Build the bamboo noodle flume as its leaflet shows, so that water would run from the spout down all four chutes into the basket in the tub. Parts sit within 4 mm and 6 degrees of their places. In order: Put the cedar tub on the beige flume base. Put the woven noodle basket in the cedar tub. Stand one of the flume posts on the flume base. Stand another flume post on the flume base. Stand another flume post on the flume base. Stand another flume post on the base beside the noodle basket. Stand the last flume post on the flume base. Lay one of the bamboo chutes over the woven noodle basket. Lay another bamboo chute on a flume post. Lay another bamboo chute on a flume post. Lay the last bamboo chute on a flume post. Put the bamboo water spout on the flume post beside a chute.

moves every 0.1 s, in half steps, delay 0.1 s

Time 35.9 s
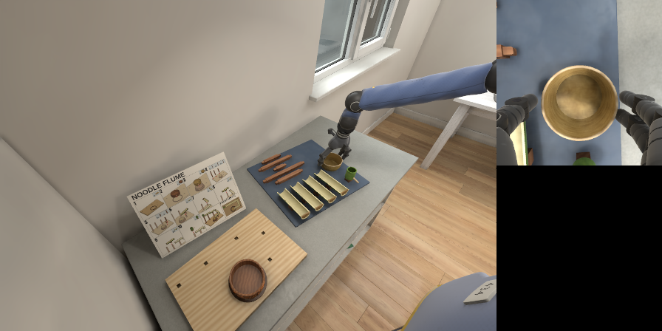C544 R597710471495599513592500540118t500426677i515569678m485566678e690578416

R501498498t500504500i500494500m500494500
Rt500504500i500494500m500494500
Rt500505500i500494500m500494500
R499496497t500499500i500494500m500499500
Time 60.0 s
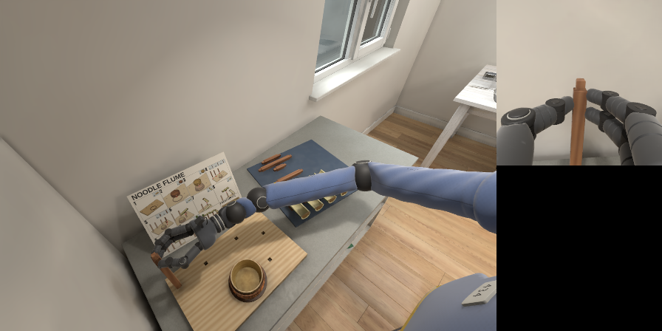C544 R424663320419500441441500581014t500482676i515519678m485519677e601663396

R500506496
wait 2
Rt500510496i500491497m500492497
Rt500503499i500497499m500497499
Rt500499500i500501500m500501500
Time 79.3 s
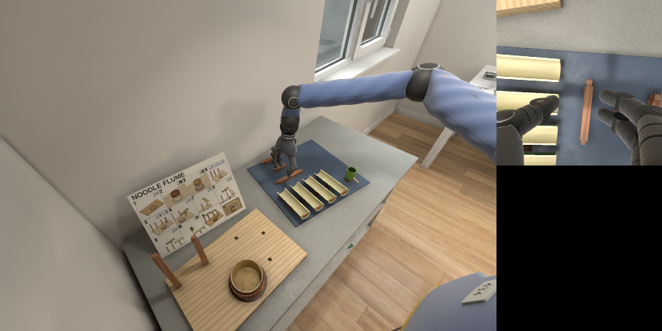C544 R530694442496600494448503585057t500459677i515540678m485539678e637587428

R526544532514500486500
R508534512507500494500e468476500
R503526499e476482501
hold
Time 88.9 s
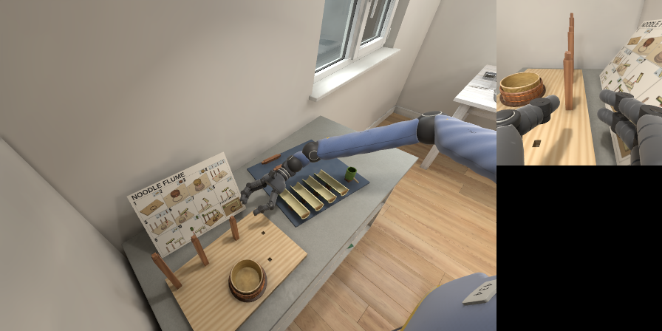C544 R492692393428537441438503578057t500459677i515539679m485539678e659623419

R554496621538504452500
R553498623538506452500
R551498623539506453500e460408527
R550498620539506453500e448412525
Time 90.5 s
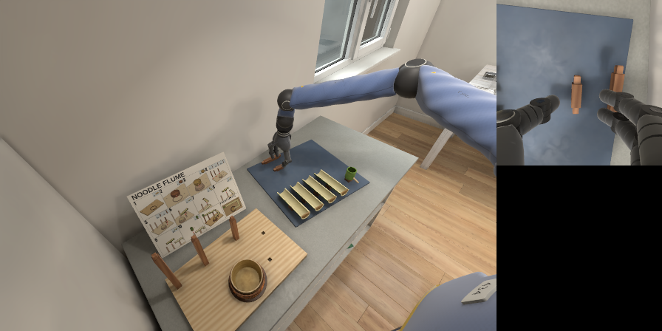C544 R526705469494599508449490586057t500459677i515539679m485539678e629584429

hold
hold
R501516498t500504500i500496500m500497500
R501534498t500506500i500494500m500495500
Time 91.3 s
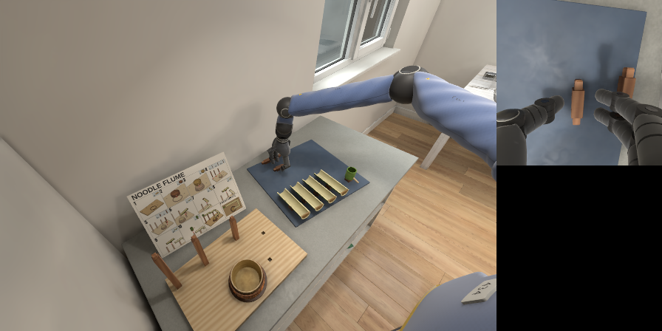C544 R526714469494599509449490585043t500467677i515532679m485533678e627589428

Rt500506499i500494499m500495500
R499500497t500506499i500494499m500495500
Rt500506500i500494500m500495500
Rm500495500
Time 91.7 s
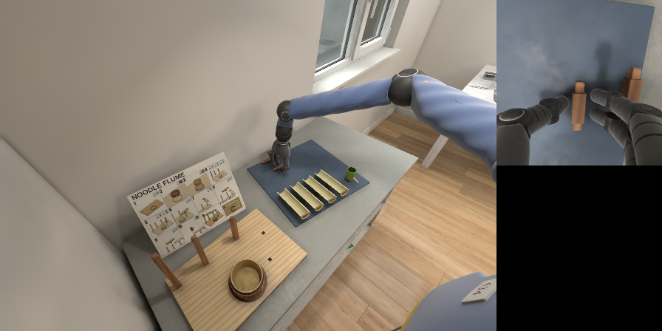C544 R526717469494599509449490585029t500474676i515525678m485527678e627591428

Rt500504500i500495500m500495500
Rt500505500i500495500m500495500
Rt500505500i500495500m500495500
R501496496t500505500i500495500m500495500
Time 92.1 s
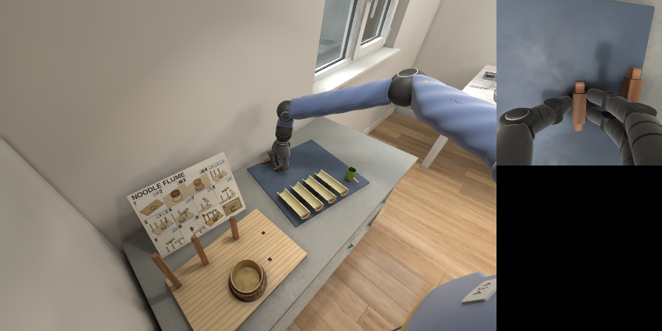C544 R526717469494599509449490585018t500480677i515520678m485521678e627591428

Rt500503499i500497499m500498499
Rt500508496i500493497m500494497
Rt500514494i500489496m500490496
Rt500516493i500488495m500489496
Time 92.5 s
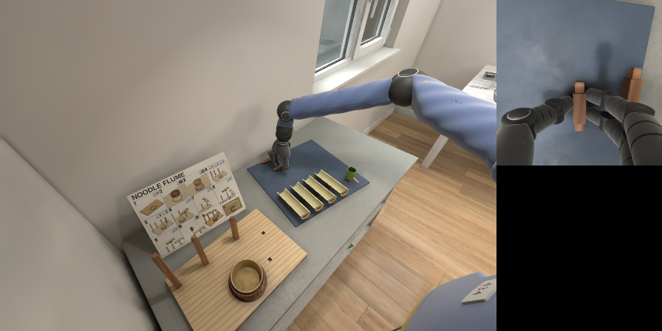C544 R526717468494599509449490585015t500481677i515518678m485520678e627591428

hold
R499494497
R499484497e498492499
R499472497e500486500
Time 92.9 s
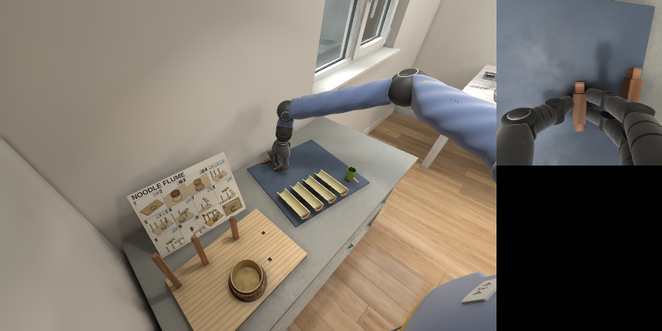C544 R526717468494599509449490585014t500482676i515518678m485520677e627591428

R501466498e497484501
R501470496e500490500
R499482497
R499492497
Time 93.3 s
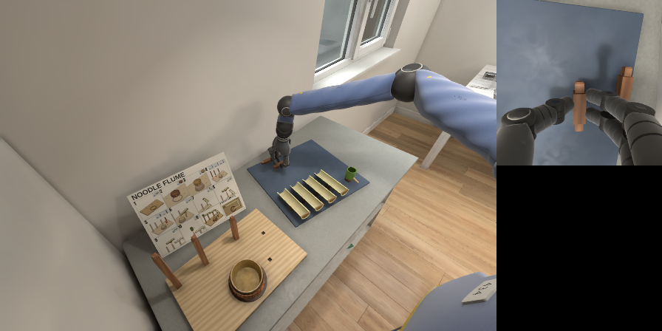C544 R526711468494599509449489585014t500482676i515518678m485520677e628587428

hold
hold
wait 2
R501494498
hold
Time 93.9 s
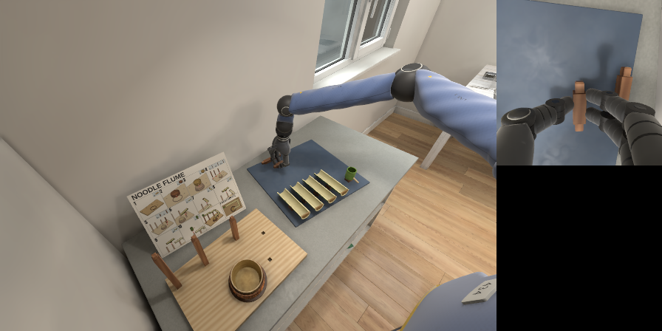C544 R526711468494599509449490585014t500482676i515518678m485520677e628587428

hold
hold
R499480491499498502500
R499464480497498503500
R497458458491498512500
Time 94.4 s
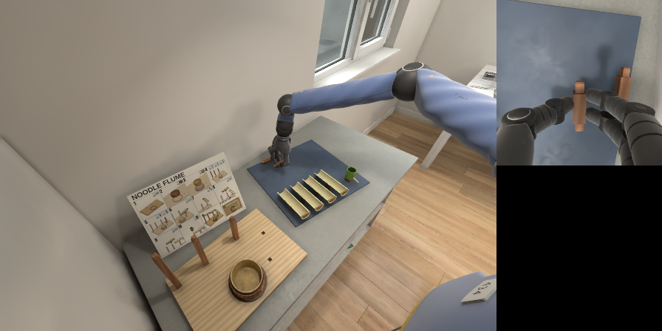C544 R526709468493599508449490585014t500482676i515518678m485520677e629587429

R493462433484498520500
R493466407477498526500
R488464391473496532500e586518494
R487468377469496535500e594528489
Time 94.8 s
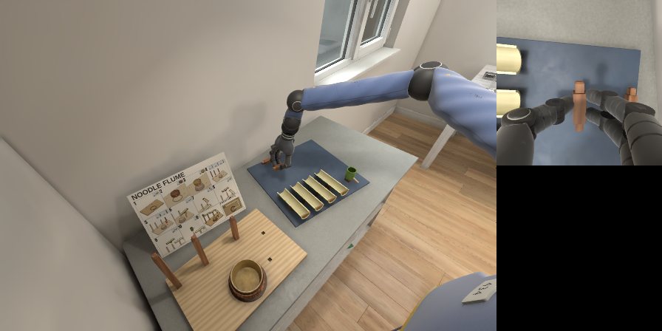C544 R524701452479598496449492586014t500482676i515518678m485520677e641587428

R487470373467496537500e596538483
R488476369466496538500e593548480
R486478370466494538500e588546476
R486484368468494539500e580550475
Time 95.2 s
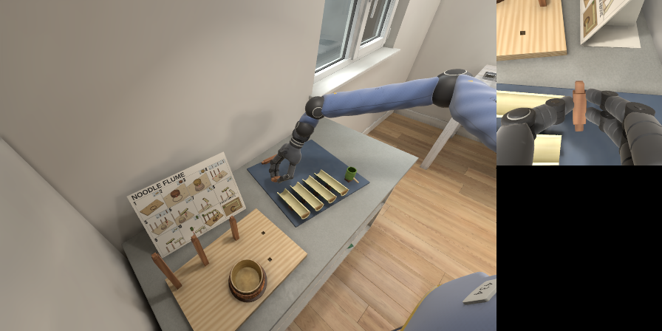C544 R521695425455586475448497585014t500482676i515518678m485520677e660593425

R484488368467496541500e573558472
R487492366465496540500e567562470
R487494366467496541500e559562469
R486500364467496541500
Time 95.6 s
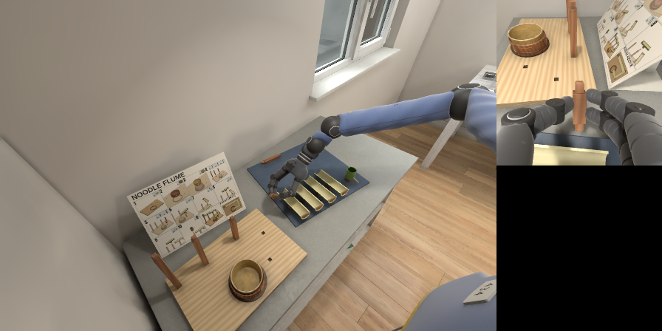C544 R517692397436564457445502583014t500482676i515518678m485520677e675603420

R485502366467496541500
R485508366468496539500
R483512365470498540500e510590468
R484518368470498540500e498596467
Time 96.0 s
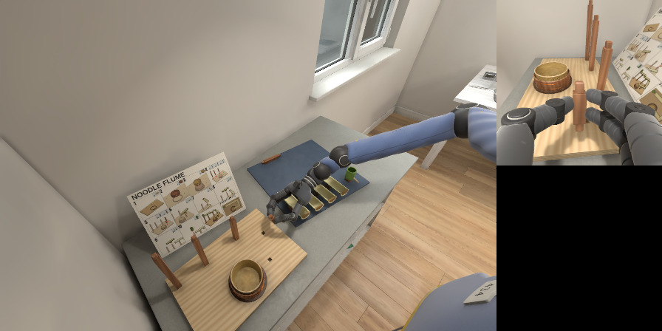C544 R513692369424534444442504581014t500482676i515518678m485520677e681618414

R487526377470498538500e488602463
R489536399476500529500e482596463
R493542424483500523500e481582467
R495544457e483558476
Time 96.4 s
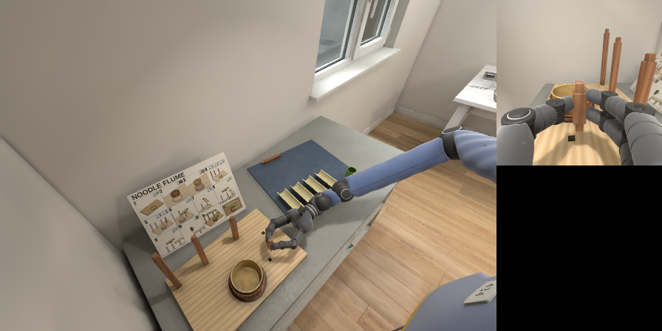C544 R510697346421505439440505580014t500482676i515518678m485520677e679637407

R498538484496502505500e490532488
R500522496e496512494
Re499504497
hold
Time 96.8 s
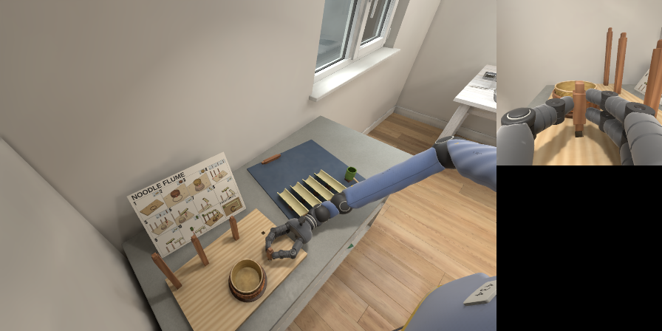C544 R510704343420500440440505580014t500482676i515518678m485520677e676645404

hold
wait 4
R498508499
R498516499
R500516500497500501500
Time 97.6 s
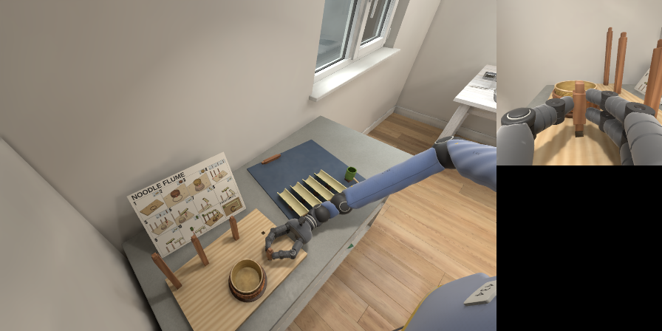C544 R510705343420500440440505580014t500482676i515518678m485520677e675645404

R500512500
R499512497500500500500
R499512497
R500516500
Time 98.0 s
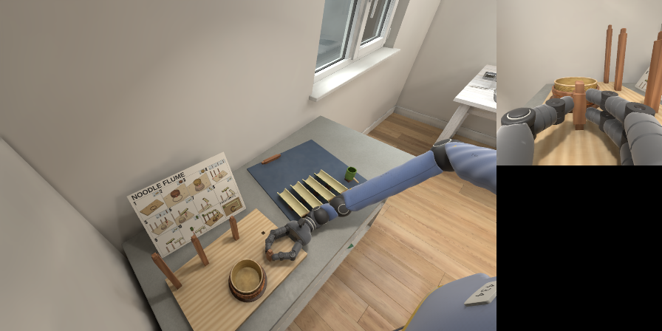C544 R510708342420499440440506580014t500482676i515518678m485520677e675648403

R499516502
R498510499
hold
hold
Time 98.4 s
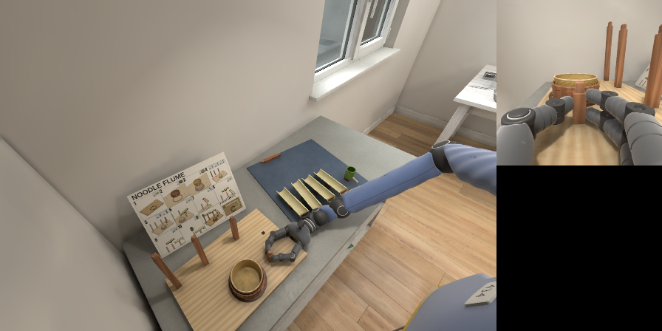C544 R510711343420499440440506580014t500482676i515518678m485520677e674649403

Rt500508497i500494498m500494498
Rt500499500i500499500m500499500
Rt500499500i500501500m500502500
Rt500498500i500503500m500503500
Rt500497500i500504500m500504500
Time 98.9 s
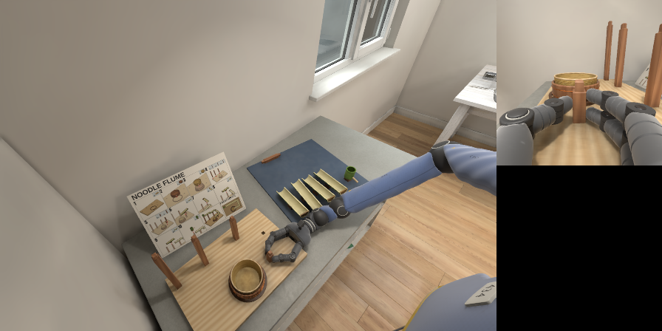C544 R509711343420499440440506580018t500479676i515519678m485521678e674649403

Rt500492500i500508500m500508500
Rm500509500
Rm500508500
Rm500506500
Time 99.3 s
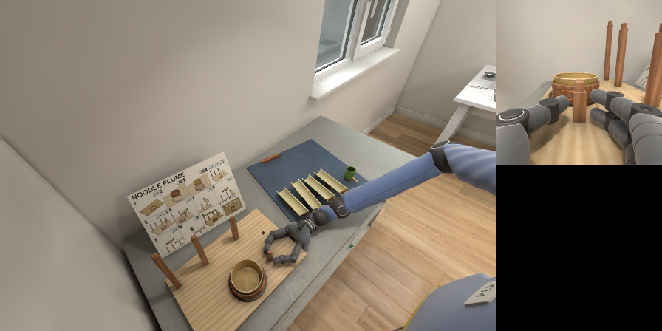C544 R509711343420499440440506580033t500472677i515526678m485529678e674649403

hold
Rm500502501
Rm500500501
R505492504
R517480513m500498500
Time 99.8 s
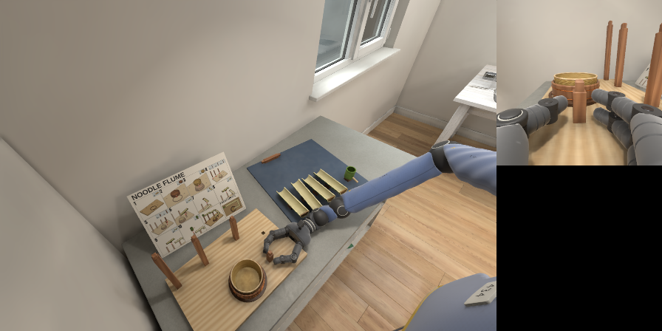C544 R509711343420499440440505580036t500471677i515527678m485533678e674649403

R529468524501500498500m500497500
R540458537m500495500
R545450556507500492500e551428517
R544448581514498480500e549400528
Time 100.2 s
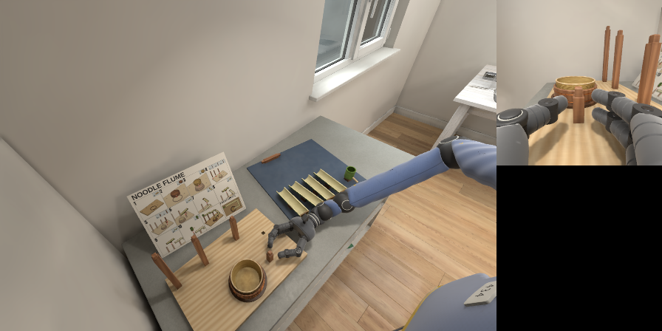C544 R515706348420500440440506580035t500471677i515528678m485530679e680643404

R540448603520498469500e548396525
R533454615524498464500
R526460621527498463500
R515466628528500461500
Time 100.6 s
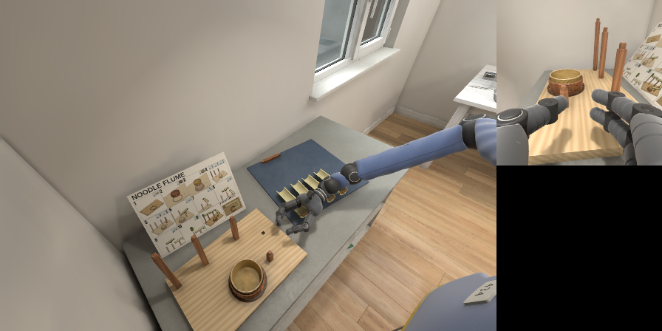C544 R524697368422523441441507581034t500471677i515528678m485527678e690623408

R505472633528500459500
R498476634528500459500e448430540
R491480636531498458500
R487484639532500456500
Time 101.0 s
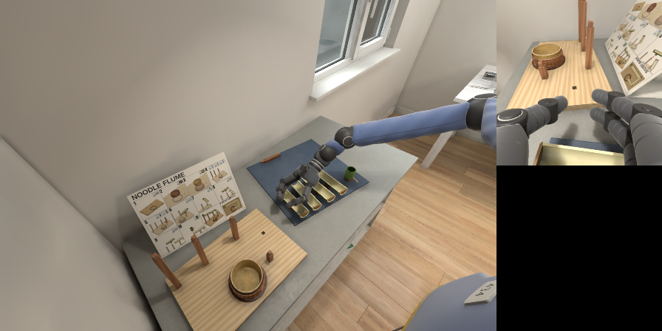C544 R526692396432553449444507582034t500471677i515528678m485527678e687607415

R481486638531500458500
R478490635531500458500e382442540
R474494634532500456500e363438538
R468496633532502456500e349440532
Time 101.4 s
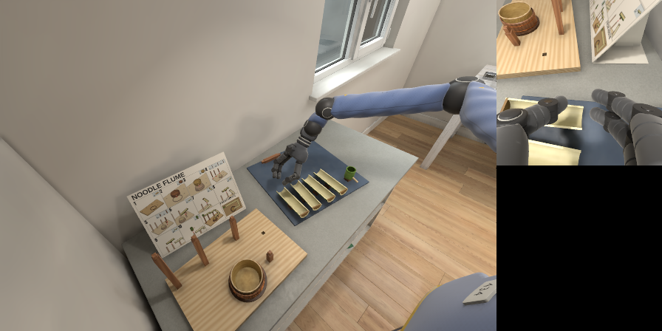C544 R524692426451579463445506584034t500471677i515528678m485527678e667596423

R466500628532502456500e337444523
R464504623531502458500e330454514
R464506617530500460500e326464502
R465510609529500464500e328470492
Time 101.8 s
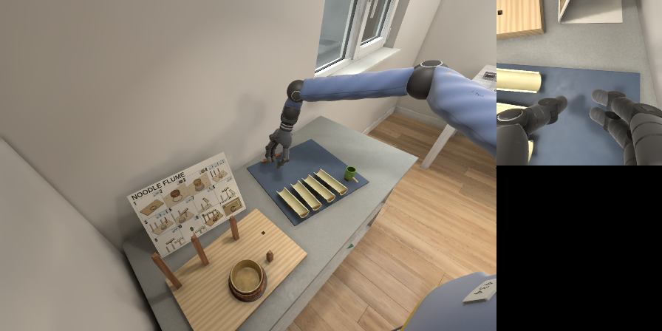C544 R518693455476595480448505585034t500471676i515528678m485527678e636585429

R465510602528502466500
R470520589527502470500e335486473
R473530575523500474500e343490463
R483532551517500483500e386504469
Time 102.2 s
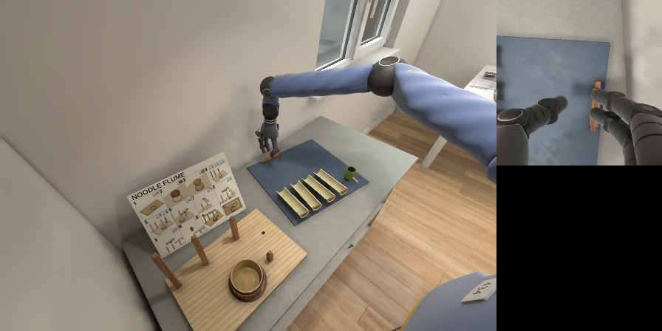C544 R513697478499600497449503586034t500471676i515528678m485527678e603580426

R490532522512500492500e437522480
R501528503e473526492
hold
hold
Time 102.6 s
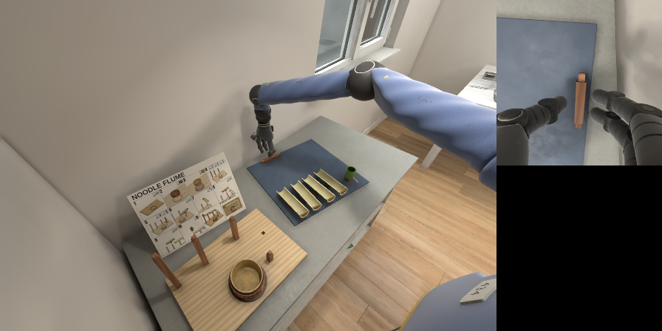C544 R511704485507600503449501586034t500471676i515528678m485527678e589581422

hold
hold
hold
R501516498
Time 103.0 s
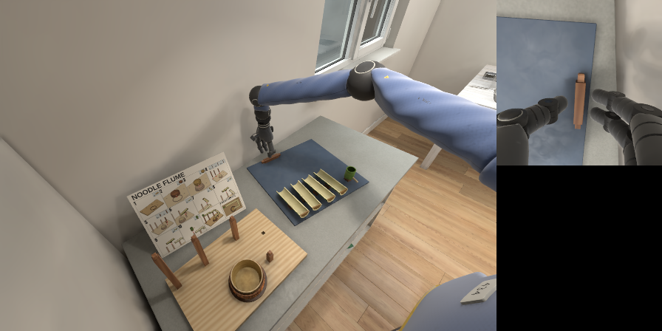C544 R510704485507600504449500586034t500471676i515528678m485527678e588581422

R502532501
R500542500
R500540500
R500534496
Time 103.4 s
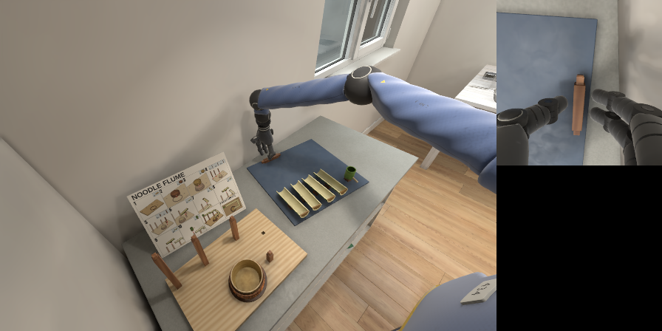C544 R510711486507600504449500586034t500471676i515528678m485527678e587585421

R501524496
R501512496
hold
hold
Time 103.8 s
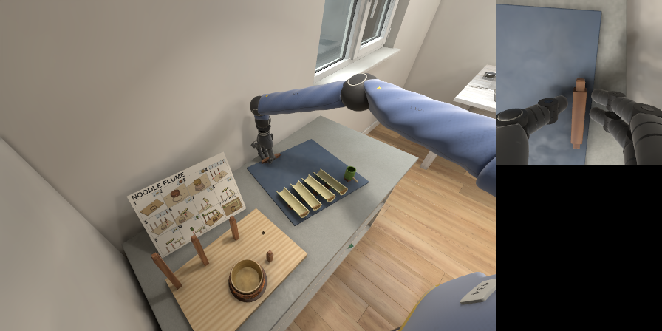C544 R511717486507600504449500586034t500471676i515528678m485527678e585589421

R500496496
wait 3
R501494496
hold
hold
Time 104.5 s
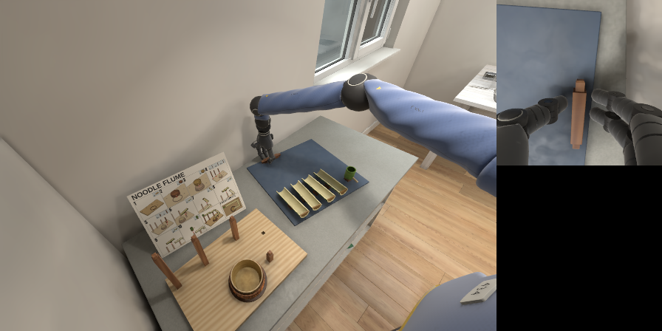C544 R510717486507600504449500586034t500471676i515528678m485527678e586589421

hold
Rt500504500i500496500m500495500
Rt500505500i500495500m500494500
Rt500505500i500495500m500494499
Rt500505500i500495500m500494499
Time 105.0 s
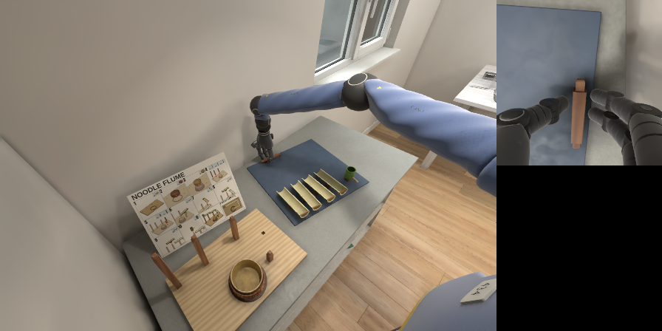C544 R510717486507600504449500586027t500474676i515525678m485524679e586589421

Rt500505500i500495500m500494500
Rt500505500i500495500
Rt500499500i500495500m500501500
Rt500501499i500499499m500498499
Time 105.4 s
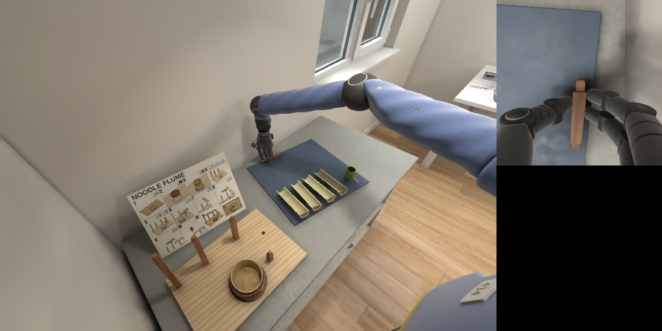C544 R510717486507600504449500586017t500479677i515519678m485519679e586589421

Rt500507497i500496498m500494498
Rt500514495i500492497m500490497
R500496496t500517494i500489496m500487496
Rt500515494
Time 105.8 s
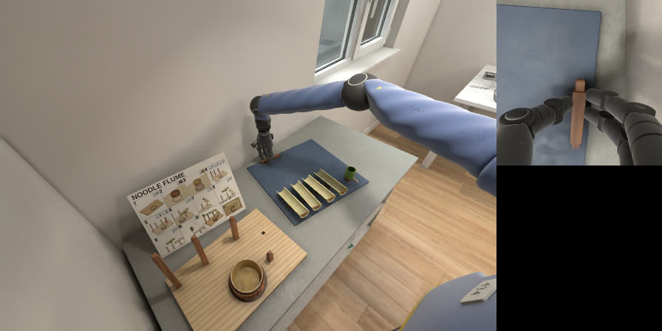C544 R510717486507600504449500586015t500480676i515518678m485518678e586589421

Rm500487495
hold
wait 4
R501494496
R501484496
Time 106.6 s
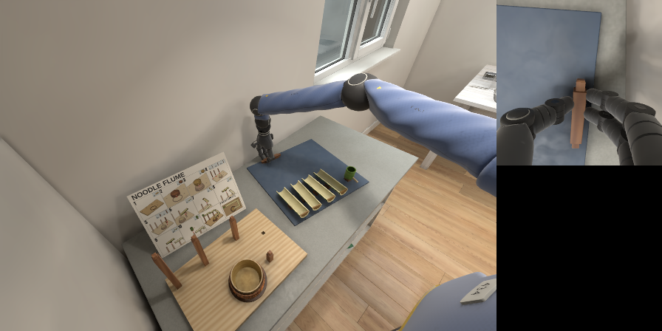C544 R510717486507600504449500586014t500481676i515518678m485518678e586589421

R501472496
R501466496
R501470496e491488496
R499480497
